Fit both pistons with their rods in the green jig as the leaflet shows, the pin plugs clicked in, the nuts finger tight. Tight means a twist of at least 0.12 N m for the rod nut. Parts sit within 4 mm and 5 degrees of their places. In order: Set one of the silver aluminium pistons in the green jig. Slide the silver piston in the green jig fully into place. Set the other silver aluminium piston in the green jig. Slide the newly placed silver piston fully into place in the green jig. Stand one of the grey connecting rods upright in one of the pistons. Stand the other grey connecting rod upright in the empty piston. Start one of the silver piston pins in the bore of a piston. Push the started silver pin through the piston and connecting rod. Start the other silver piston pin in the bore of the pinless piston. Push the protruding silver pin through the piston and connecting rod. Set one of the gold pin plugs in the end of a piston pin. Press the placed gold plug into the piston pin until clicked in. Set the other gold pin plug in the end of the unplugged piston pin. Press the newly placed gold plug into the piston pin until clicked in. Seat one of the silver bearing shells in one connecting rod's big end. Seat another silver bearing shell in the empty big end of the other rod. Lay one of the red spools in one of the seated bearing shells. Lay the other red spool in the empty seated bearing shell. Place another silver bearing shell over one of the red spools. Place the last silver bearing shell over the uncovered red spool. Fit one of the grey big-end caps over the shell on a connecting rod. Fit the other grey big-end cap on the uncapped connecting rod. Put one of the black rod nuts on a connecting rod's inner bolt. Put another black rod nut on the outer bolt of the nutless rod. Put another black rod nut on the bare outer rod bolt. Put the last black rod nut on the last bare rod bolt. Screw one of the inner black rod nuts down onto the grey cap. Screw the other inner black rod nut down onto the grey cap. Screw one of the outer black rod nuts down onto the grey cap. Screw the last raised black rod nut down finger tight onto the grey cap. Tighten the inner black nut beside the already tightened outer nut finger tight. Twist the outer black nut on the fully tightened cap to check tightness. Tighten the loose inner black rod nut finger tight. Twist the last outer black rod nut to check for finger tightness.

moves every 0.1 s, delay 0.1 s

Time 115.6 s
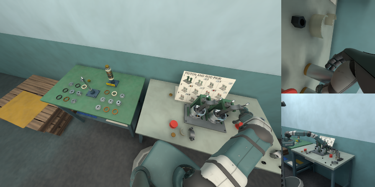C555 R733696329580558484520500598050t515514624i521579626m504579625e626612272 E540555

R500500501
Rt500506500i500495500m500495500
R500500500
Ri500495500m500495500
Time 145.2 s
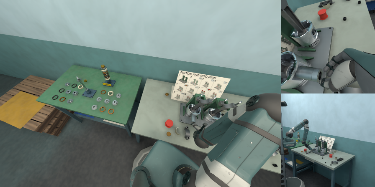C555 R609692308490557582580553473012t516534623i521561624m504562625e596562280 E540555

Rt500500501i500498501m500496500
Rt500503500i500496500
Rt501509497i500494498m500496499
Rt500502500i500498500m500499500
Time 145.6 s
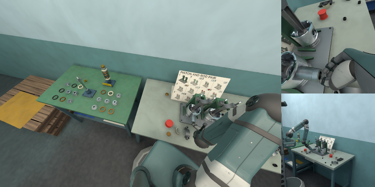C555 R609692308490557582580553473007t515535624i521558625m504557625e596562280 E540555

Rt501510497i500493498m500497499
Rt502518493i499487495m500494497
Rt500501500i500499500m500500499
Rt499493503i500504502m500504502
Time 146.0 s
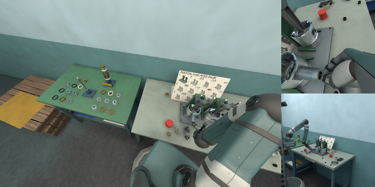C555 R609692308490557582580553473000t516544622i520553624m504552623e596562280 E540555

Ri501503501
hold
Rt500504500i500495500m500495500
Rt500506500i500496500
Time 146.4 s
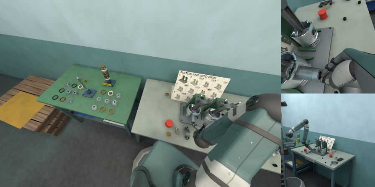C555 R609692308490557582580553473004t515537625i521556625m504557626e596562280 E540555

R500499500501500499500i500495500m500494500
R502499503503500497500t501509497i500494498m500497499
R503499506506500496500t503522490i499485493m500493496
R504500510511502495500t503526488i498482492m501492495
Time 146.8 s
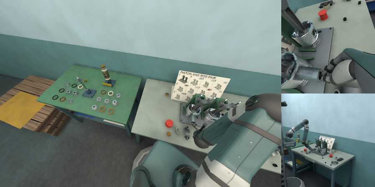C555 R609692309491555583582552475000t515543624i522552625m504551625e597564281 E540555

R504501513515504496500t502517493i498489495m501495497
R505503516518505497500t502507498i498496499m500499500
R505503517520506498500t503518491i498488494m500495497
R506503518518505499500t506531482i497479488m501489494
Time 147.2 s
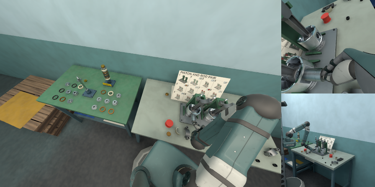C555 R611692314498537593583552481000t513545623i522550625m504551625e600577289 E540555

R506502517514503500500t507534480i497477487
R507501518509501500500
R508499518504500500500
R508499517501499500500
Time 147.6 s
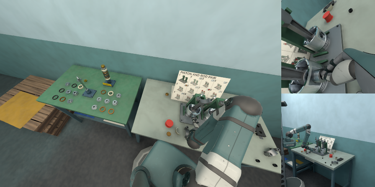C555 R613692321502521598583555487000t515545623i522549624m508549624e600583292 E540555

R508498517
R506499512t505532482i497480489
R505499507i497479489
R504499504t505533481i497479488
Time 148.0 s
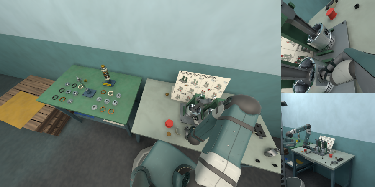C555 R614692326500521598583555488000t515545623i522549625m508550624e599581292 E540555

Rt506534480i497478487
hold
Ri497479488
R502499499t505529484i497482490m497491495
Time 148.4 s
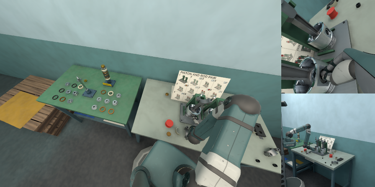C555 R615692327500521598583555488000t515545623i521549624m508549624e599581292 E540555

R501499493t504525488i498485493m497493497
R497498486500501499500t504522490i498486493m498494497
R487499477498498497500
R476499477495494492500t505518492i499486494
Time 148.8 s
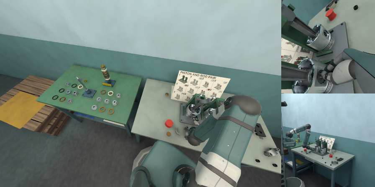C555 R612692322500522598584553488000t512547623i520550625m503550625e599582292 E540555

R465498491489484485500t505520491i499485493
R457496510484475479500t506520490
R455493527481469476500t505518491i497486493
R457491536480467474500t504515493i496491496
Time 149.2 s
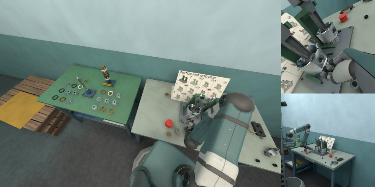C555 R598692321483539590595532503000t514551622i524546624m503550625e595582295 E540555

R465489543480466474500t502510495i496495498m501495498
R472487548480467474500t501503499i497499500m501497499
R481486552479468474500t500495501i499502501m501500500
R488486553478468475500t500494501i500502501
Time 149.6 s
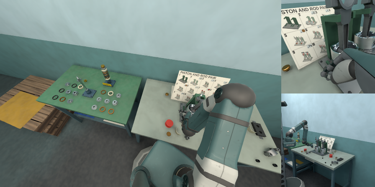C555 R584688340468575558588501547000t514551621i523548625m504550625e576562292 E540555

R495487550480472478500t499494501m500500501
R500490544484476482500t499495501i501501501
R503494533488483488500
R503496523492489492500t498495501i501503501
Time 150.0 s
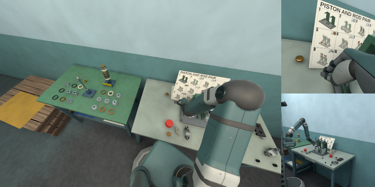C555 R584685357475593527566496575000t514549621i523547625m504550625e571556288 E540555

R502497512496494496500t498495500i502503501m499502500
R500499504i502504501m499502501
Rt497495500
hold
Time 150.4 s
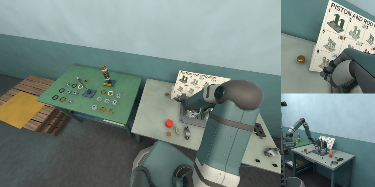C555 R584684360477595523562496578000t513548620i524547624m503549625e571556288 E540555

Ri502505502
hold
Rt497495501i504511503m499502501
Rt496483504i503522505m500497495
Rt494466505i501538504m501491479
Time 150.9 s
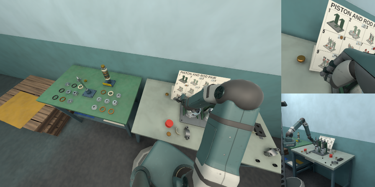C555 R584684360477595523562496578000t513546620i526552626m503549625e571556288 E540555

Rt496450502i496546499m503492462
Rt499454498i495535497m501498461
Rt503469496i495523495m500505473
Rt502486497i497511496m500505487
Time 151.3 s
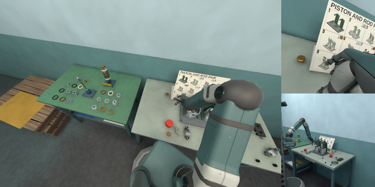C555 R584684360477595523562496578059t509495623i523598627m505541583e571556288 E540555

Rt501495499i495507497
Rt503499500m501500498
Rt503500501i497503499
hold
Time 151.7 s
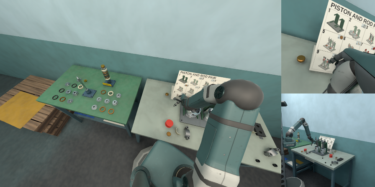C555 R584684360477595523562496578072t512487622i517603625m505545575e571556288 E540555

Ri499503499
hold
hold
Rt501500501i499500500m500499500
hold
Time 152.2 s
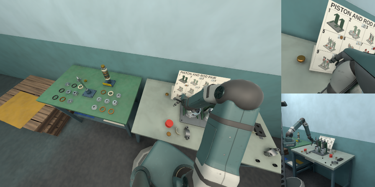C555 R584684360477595523562496578073t514487622i516606624m506544575e571556288 E540555

hold
R495500504500496498500t501505502i500496502
R488501510499491495500t500513502i499489502
R477502519498483490500i499489501
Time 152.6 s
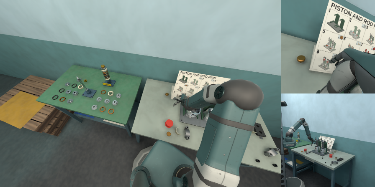C555 R583684361478595522559495580069t515490624i516603625m506543575e570557289 E540555

R470503528497477487500t500511500i499487496
R469507541495475485500t500509495i500489492
R474511551493476486500t500510490i501486483
R486513552492481489500t501512483i502489486
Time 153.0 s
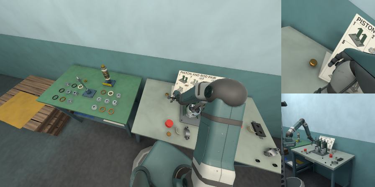C555 R573687374491599511531492595044t515505623i515585620m506543575e564564296 E540555

R497513546493488493500t501510486i500497493
R504510534495494496500t500504492i500499497
R505506522497498498500t499501500i500499499m500500499
R503503511t500507500i502491496m500500497
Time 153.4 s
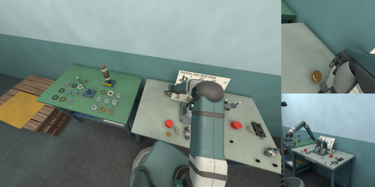C555 R572692390500600501515499599029t516516608i516577608m506543575e564574303 E540555

R501501504500500500500t500504499i500497499m500500499
R500500500t501510496i501493498m500500498
Rt500497498i499505501m500500502
R500501499
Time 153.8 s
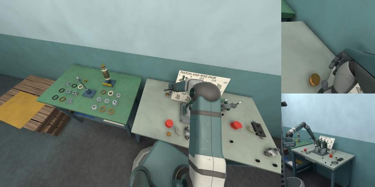C555 R572692392500600500514500599019t516523606i517571606m506543572e564575303 E540555

R500507500
R500515500
R499522500
R499527499
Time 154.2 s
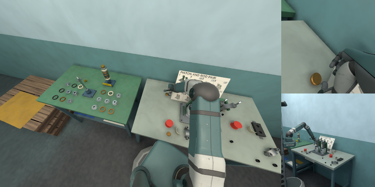C555 R572696392500600500514500599028t516517606i516577607m506543575e564579305 E540555

R499524499
R500519499
R500511500
hold
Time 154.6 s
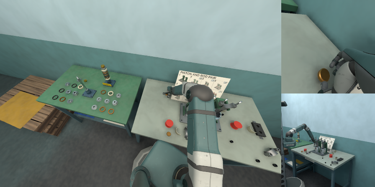C555 R572704392500600500514500599028t516517606i516577607m506543575e564584307 E540555

hold
Rt501505500i501495500
hold
hold
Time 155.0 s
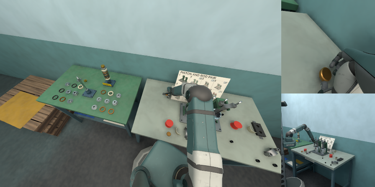C555 R572706392500600500514500599025t516519606i517574607m506543575e564585307 E540555

Ri500496501
Rt500501500i500496501
Rt500501500i500495500
Rt499496500i500495500
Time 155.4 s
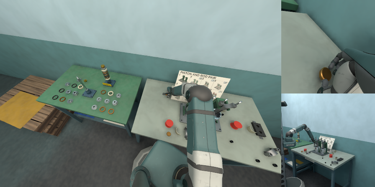C555 R572706392500600500514500599019t517523606i517569608m506543575e564585307 E540555

Ri501495500
Rt500501499i500499499m500500499
Rt500506499i500498498m500500497
Rt501506499
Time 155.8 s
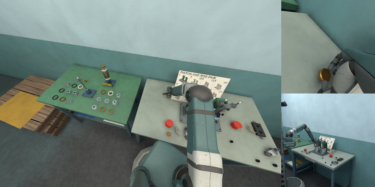C555 R572705392500600500514500599018t516521606i517566607m506543574e564585307 E540555

Rt501505499i501497499m500500497
Rt500505499i501494498m500500497
Ri501493498m500500497
Rm500500497
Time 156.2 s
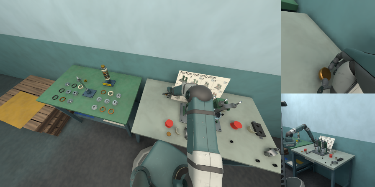C555 R572705392500600500514500599016t517524607i517568608m506543570e564585307 E540555

Rt500505498m500500497
hold
R500499499m500500497
R500492500
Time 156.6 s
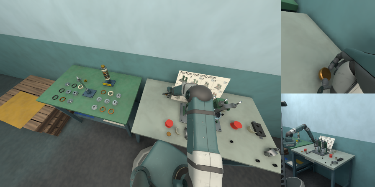C555 R572705392500600500514500599016t517524607i517568608m506543567e564585307 E540555

R500483499m500500497
R498471492502501500500
R496464483505502501500
R492467467510504502500t499504498m500501499
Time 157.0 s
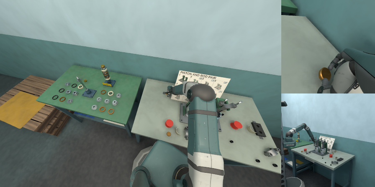C555 R572697390499600502515498599016t517524607i517568608m506544564e563575303 E540555

R490475451515507504500
R496484440517510507500
R505489437517514509500
R514495438517517512500
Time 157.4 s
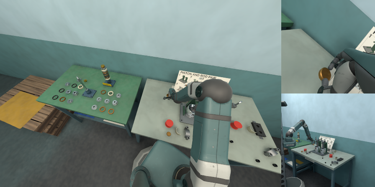C555 R569688371494597523527479594017t517524607i517568608m506544563e564562295 E540555

R520497439517519514500
R525500441517520515500
R529501442518521515500
R533503444518522515500
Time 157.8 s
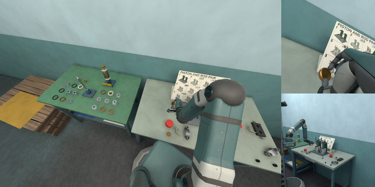C555 R577686347486586549555466576017t517524607i517568608m506544563e572564295 E540555

R537503446519523516500
R542504451520525516500
R546505455520525516500
R550506460521525516500
